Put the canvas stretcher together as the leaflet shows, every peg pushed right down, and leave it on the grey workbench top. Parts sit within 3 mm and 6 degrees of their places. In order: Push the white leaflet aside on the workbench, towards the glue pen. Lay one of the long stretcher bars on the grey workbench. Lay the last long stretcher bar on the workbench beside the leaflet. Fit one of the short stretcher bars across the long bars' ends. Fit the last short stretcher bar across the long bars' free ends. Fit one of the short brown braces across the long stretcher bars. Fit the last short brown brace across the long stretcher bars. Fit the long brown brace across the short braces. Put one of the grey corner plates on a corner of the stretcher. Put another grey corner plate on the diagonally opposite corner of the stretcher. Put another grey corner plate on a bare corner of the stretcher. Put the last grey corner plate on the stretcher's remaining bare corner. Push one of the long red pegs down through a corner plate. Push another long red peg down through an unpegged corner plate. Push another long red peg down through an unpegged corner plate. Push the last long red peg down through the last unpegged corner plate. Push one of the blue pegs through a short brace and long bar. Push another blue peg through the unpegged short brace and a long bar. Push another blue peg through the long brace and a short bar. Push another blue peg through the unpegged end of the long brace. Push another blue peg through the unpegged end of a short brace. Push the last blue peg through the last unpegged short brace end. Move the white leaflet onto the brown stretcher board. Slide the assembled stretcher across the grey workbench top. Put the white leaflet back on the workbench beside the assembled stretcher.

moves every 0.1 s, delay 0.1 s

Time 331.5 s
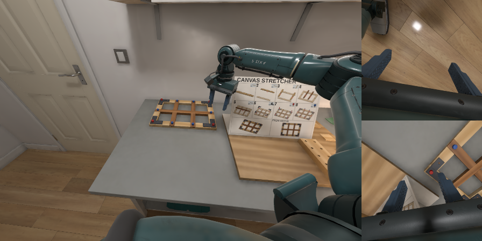C539 R545581369500600500429500570060e593527313 L413739191500600500406500465110e415609184 E480539

R542478496500518500500
R542478496499518499500
R542478496499518499500
R541478497500518499500
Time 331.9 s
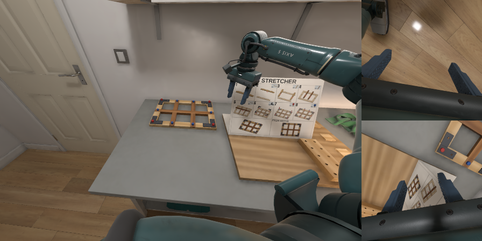C539 R563571367500600499450501586060e602527305 L413739191500600500406500465110e415609184 E480539

R542477496500518500500
R542477496500518500500
R542478498500518499500
R541479501500517499500e505494492
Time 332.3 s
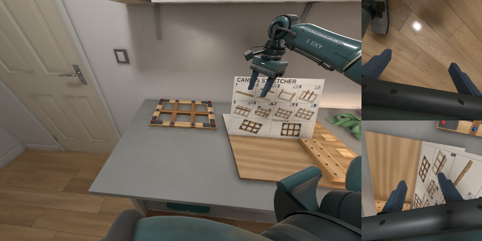C539 R581561365500600499475500597060e609527299 L413739191500600500406500465110e415609184 E480539

R537482508500517500500
R531486514500517500500
R519493519500511499500
R507499520
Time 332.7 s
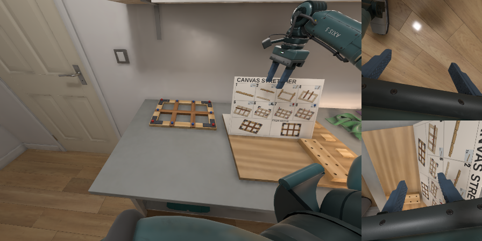C539 R596554369499600499500501600060e608524299 L413739191500600500406500465110e415609184 E480539

R500502513
R499501505
hold
hold
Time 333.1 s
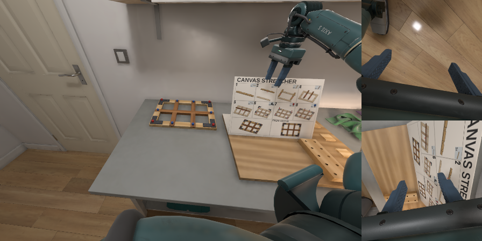C539 R597554374500600499500501600060e604522303 L413739191500600500406500465110e415609184 E480539

B501499499
B504495491
B509488478
B512482467
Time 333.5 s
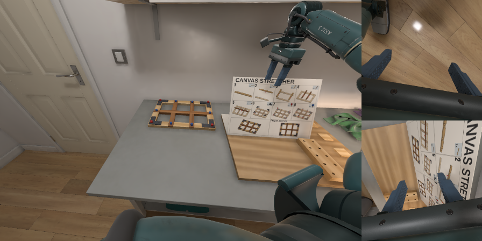C539 R597554374501600500500500600060e603522303 L413739191500600500406500465110e415609183 E480539

B512481468
B508488479
hold
hold
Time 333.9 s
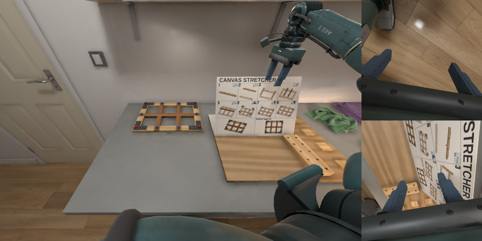C539 R597555374500600499500501600060e603522302 L412738190500600500406500465110e414609183 E480539

hold
hold
hold
R500500500
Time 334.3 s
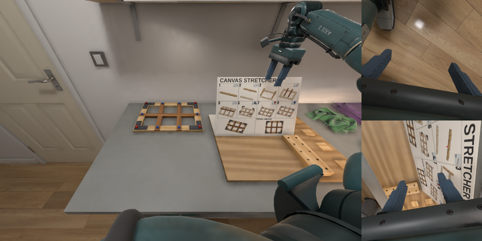C539 R597554374500600500500500600060e604522303 L413739191500600500406500465110e415609184 E480539

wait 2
R502502511505500500500
R503503522511501500500
R504504529513501500500
R504504531513501500500
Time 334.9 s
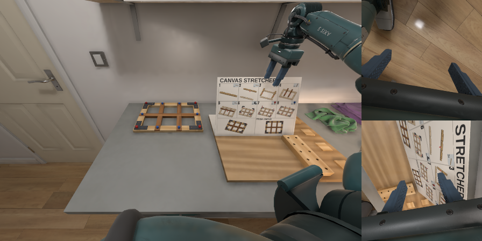C539 R598555378500600507501493600060e604523303 L413739191500600500406500465110e415609184 E480539

R503504532513501500500
R502503531512501500500
R501502525508501500500
R500501519
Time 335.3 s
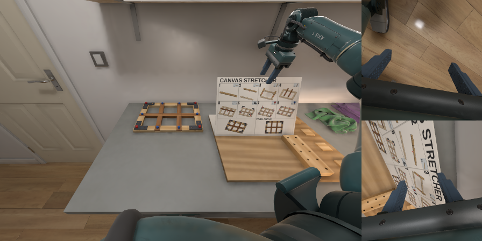C539 R599557392501597525502475597060e601524305 L413739191500600500406500465110e415609184 E480539

R500501510
R500500504
hold
hold
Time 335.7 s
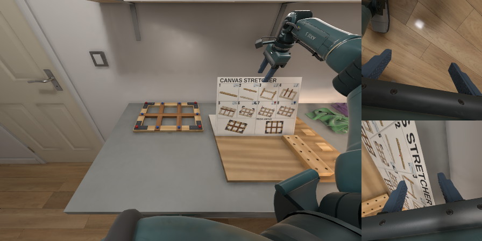C539 R600557397501596528503472596060e597523309 L413739191500600500406500465110e415609184 E480539

R498500497499498500500
R497500495499497500500
R498507498
R499515503
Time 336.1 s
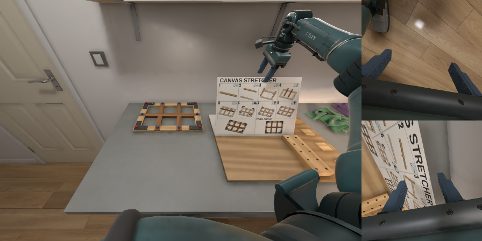C539 R599557396500596527501473596060e598524308 L413739191500600500406500465110e415609184 E480539

R500522506
R500524506
R500522501
R500517497
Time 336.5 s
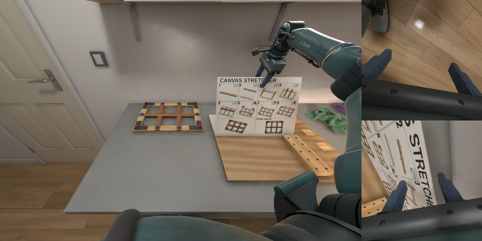C539 R599566397500596527500473596060e598527309 L413739191500600500406500465110e415609184 E480539

R500508491499500500500
R500499486497500500500
R500491480495500500500
R501488475494500500500
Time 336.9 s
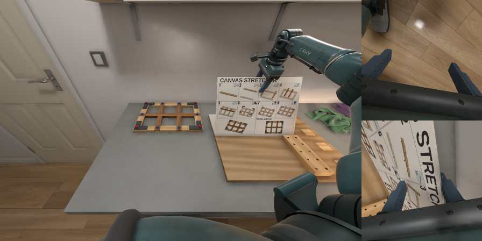C539 R598569394500597525500475597060e602529306 L413739191500600500406500465110e415609184 E480539

R501485470493500500500
R500484467492500500500
R500485466492500500500
R500487465492500500500
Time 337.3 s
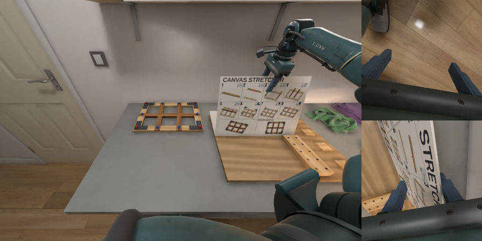C539 R599563382500599516500484599060e607528301 L413739191500600500406500465110e415609184 E480539

R500489467492500500500e510497488
R500490469492500500500
R500492474493500500500
R500494478495500500500
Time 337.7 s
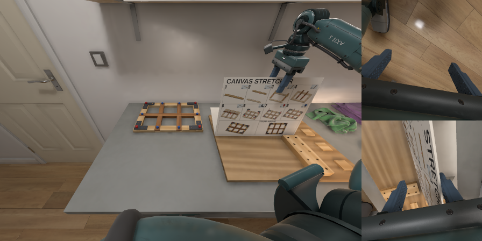C539 R599558368500600505500495600060e612527295 L413739191500600500406500465110e415609184 E480539

R500497487497500500500
R500499496
hold
hold
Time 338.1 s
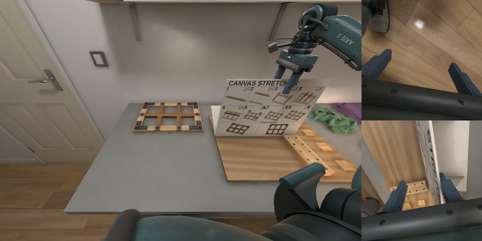C539 R598557362500600500500500600060e614528293 L413739191500600500406500465110e415609184 E480539

R500500500500500500460
R500500500500500500460
R500500500500500500460
R500500500500500500460
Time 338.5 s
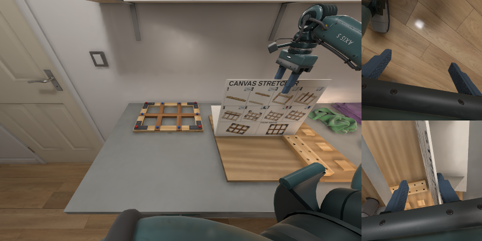C539 R598557362500600500500500600048e614528293 L413739191500600500406500465110e415609183 E480539

R500500500500500500461
hold
hold
hold
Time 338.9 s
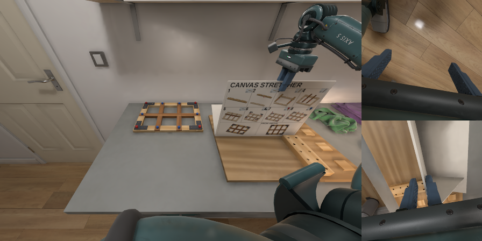C539 R598557362500600500500500600012e614528293 L413739191500600500406500465110e415609184 E480539

hold
hold
R500498500
R500488500
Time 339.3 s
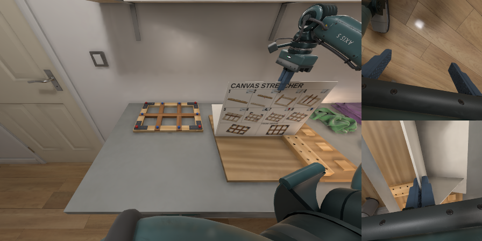C539 R598557362500600500500500600003e614528293 L413739191500600500406500465110e415609184 E480539

R497477499
R482475497
R466481495
R456489494
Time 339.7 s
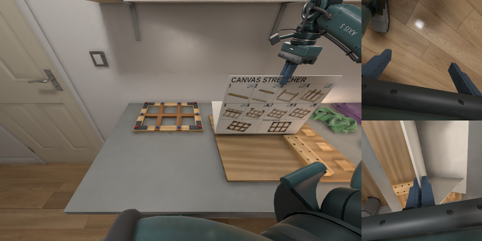C539 R596550361500600499501501600003e612525295 L413739191500600500406500465110e415609183 E480539

R453495493
R452498492
R452499492e489491509
R453499493e487490510
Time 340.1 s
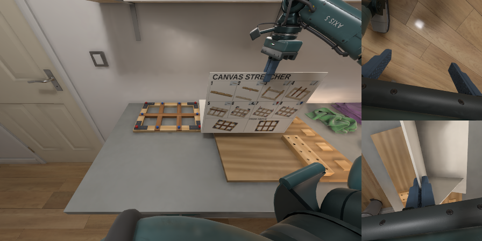C539 R576547358501600499500501600003e608523298 L413739191500600500406500465110e415609183 E480539

R453498493e485490511
R453499492e484490511
R453499491e483490511
R453499489e481490512
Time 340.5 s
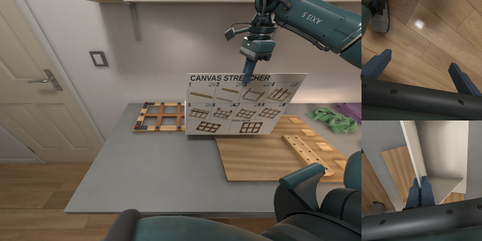C539 R556547355501600499501501600003e602519303 L413739191500600500406500465110e415609183 E480539

R453499487e480490511
R455500485500505500500e479489510
R456499484500510500500
R455499482501511500500
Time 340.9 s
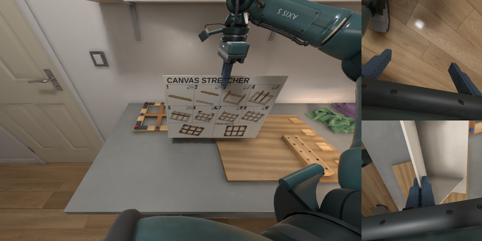C539 R536547350501600499504501600003e593514308 L413739191500600500406500465110e415609183 E480539

R456499480501511500500
R457499479501512500500
R458499477500511501500
R459499476500507501500e474487504
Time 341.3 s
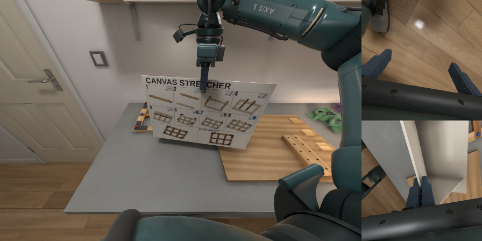C539 R516547342501600499521500598003e582510312 L413739191500600500406500465110e415609183 E480539

R461499475e473487503
R460499474e470488503
R460500474e468490503
R461499474e467490502
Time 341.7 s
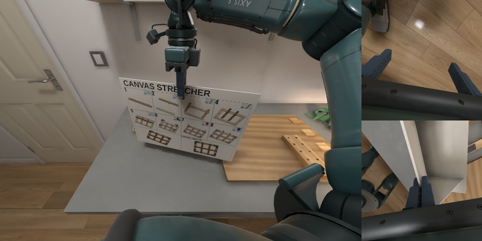C539 R499547331500600499528501596003e570505314 L413739191500600500406500465110e415609183 E480539

R460499474e465490500
R460499474
R460500475
R463500476
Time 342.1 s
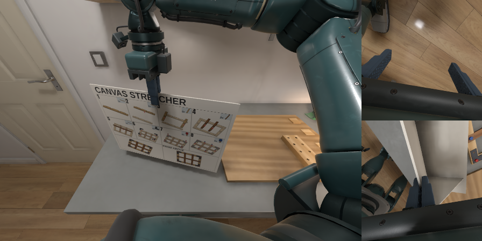C539 R481547320501600499528501596003e555501314 L413739191500600500406500465110e415609184 E480539

R466499477
R472499482
R480499487
R490499494
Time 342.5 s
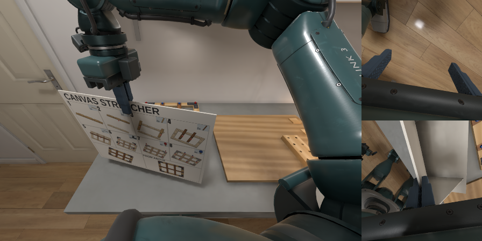C539 R467547310501600499528501596003e541499313 L413739191500600500406500465110e415609184 E480539

hold
hold
R501509500
R501519500
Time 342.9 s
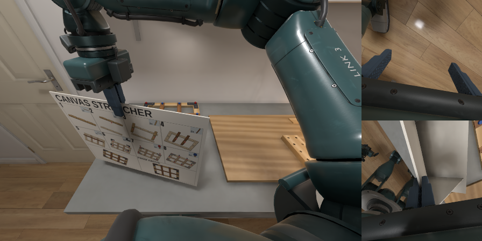C539 R464547309500600499527501596003e538499312 L413739191500600500406500465110e415609184 E480539

R501525500
R500525500e499506503
R500522499
R500517499
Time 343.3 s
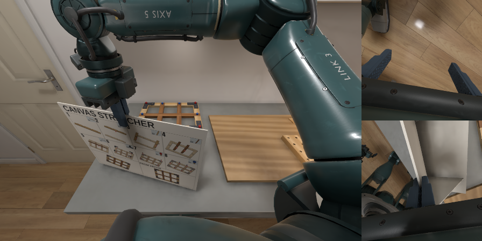C539 R464557309500600499527501596003e539502314 L413739191500600500406500465110e415609183 E480539

R500509500
hold
hold
hold
R501502500501500500540
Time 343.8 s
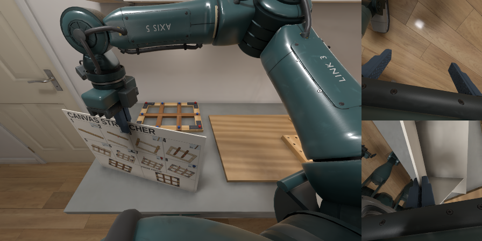C539 R464561309500600499528501596003e538503315 L413739191500600500406500465110e415609183 E480539

R501502500501500500540
R500501500500500500540
R500500500500500500540
R500500500500500500534
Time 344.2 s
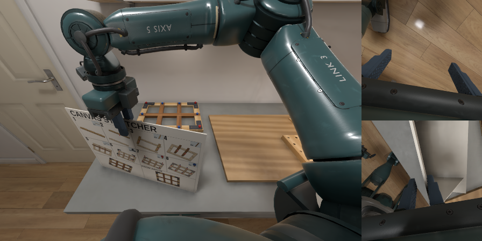C539 R464562309500600500528500596026e539503315 L413738191500600500406500465110e415609183 E480539

hold
hold
hold
hold
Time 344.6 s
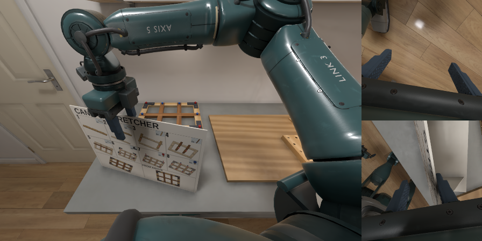C539 R464562309500600500528500596054e539503315 L413738191500600500406500465110e415609183 E480539

hold
R501501504
R503502512
R505503520
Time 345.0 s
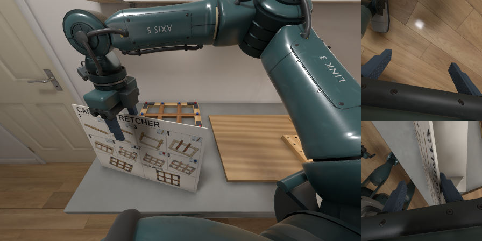C539 R464562310500600500527500596060e539503315 L413738191500600500406500465110e415609183 E480539

R507505524
R508508527
R508511530
R508512530
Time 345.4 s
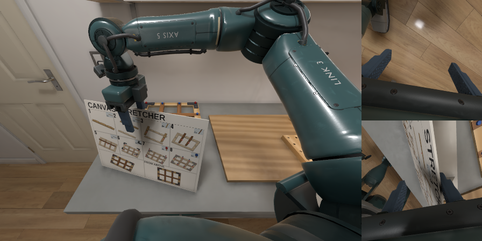C539 R468564321500600500528500596060e542507317 L413738191500600500406500465110e415609183 E480539

R508513530
R508514528
R507514525
R505512520
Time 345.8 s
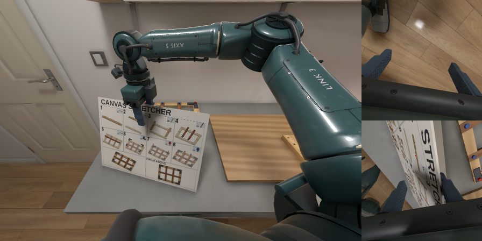C539 R471570333500600499528500596060e545512320 L413738191500600500406500465110e415609183 E480539

R504509516
R503502513
R503492511
R502483507
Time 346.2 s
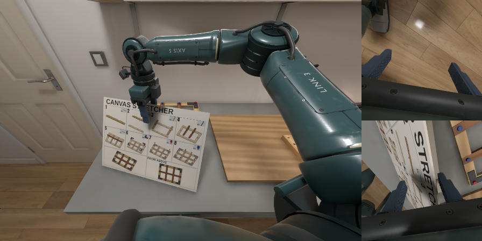C539 R473573340500600499527500596060e545515321 L413738191500600500406500465110e415609183 E480539

R501477503
R500476501
R500478500
R498483494
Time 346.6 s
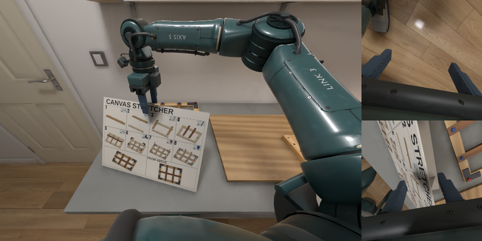C539 R473563342500600500528500596060e545512320 L413738191500600500406500465110e415609183 E480539

R495491484e498489495
R493496475e498490495
R493496471
R494497477
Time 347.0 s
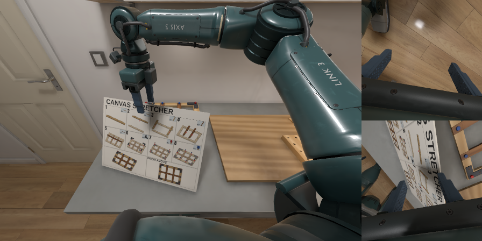C539 R471559334500600500527500596060e544507318 L413739191500600500406500465110e415609183 E480539

hold
R499500498
hold
hold
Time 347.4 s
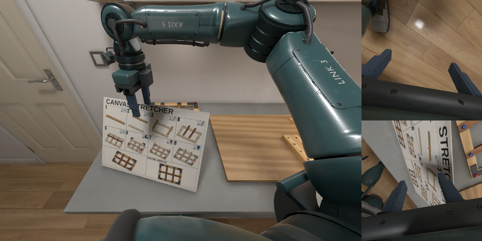C539 R470559330500600500528500596060e544506317 L413738191500600500406500465110e415609183 E480539

R504488500
R510476500
R525473500
R540478500
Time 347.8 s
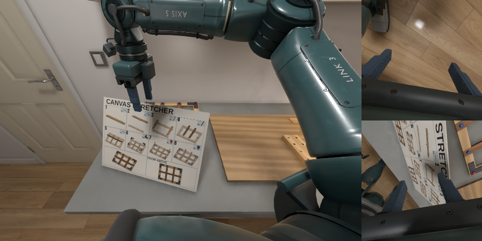C539 R473552330500600500528500596060e546504316 L413738191500600500406500465110e415609183 E480539

R550486501
R554493500
R554496500e550503492
R554496500e548505490
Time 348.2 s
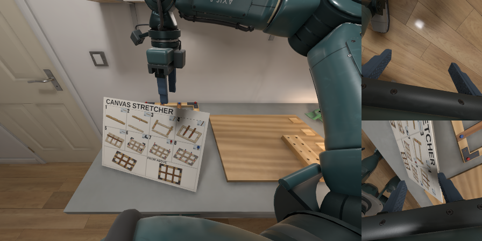C539 R494547329500600500528500596060e564503315 L413738191500600500406500465110e415609183 E480539

R551496500e544507489
R545497500e537509489
R534498501e528508490
R525499500
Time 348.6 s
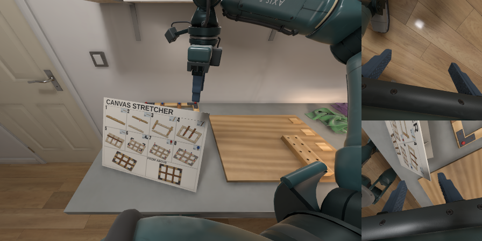C539 R515545329500600500528500596060e584506310 L413739191500600500406500465110e415609184 E480539

R513499500
hold
hold
hold
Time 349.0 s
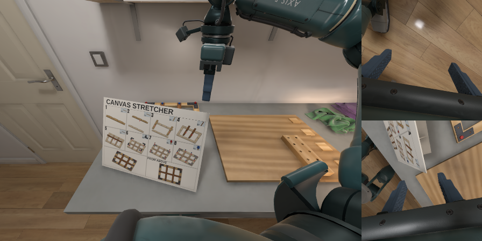C539 R520545329500600500527500596060e589508308 L413739191500600500406500465110e415609184 E480539

hold
hold
hold
hold
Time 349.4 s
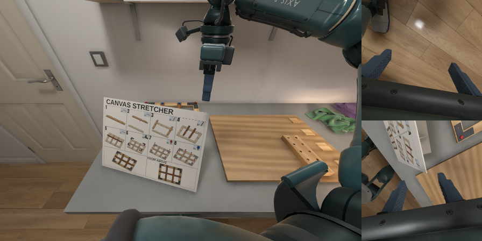C539 R520545329500600500527500596060e589508308 L413739191500600500406500465110e415609184 E480539

hold
hold
hold
hold
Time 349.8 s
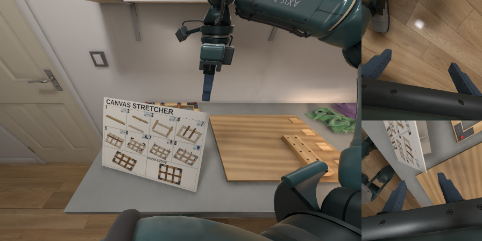C539 R520545329500600500527500596060e589508308 L413739191500600500406500465110e415609184 E480539

done
